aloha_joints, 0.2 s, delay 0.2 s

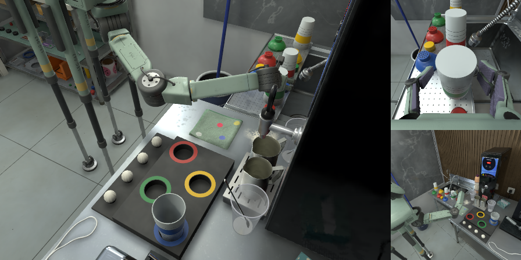R joints 32 80 -77 71 -56 70 -64, 834 228 878, -8 81 -58, 100 9 0, 94. Torso joints 612. Base. Camera 1066 -709 1578, -37 57 -73, 84 55 0
[0.557, 1.397, -1.350, 1.237, -0.977, 1.227, -1.109, 0.78, 0.612, 0.000, 0.000, 0.000]

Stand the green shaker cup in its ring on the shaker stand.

[0.560, 1.397, -1.351, 1.241, -0.978, 1.223, -1.105, 0.45, 0.612, 0.000, 0.000, 0.000]
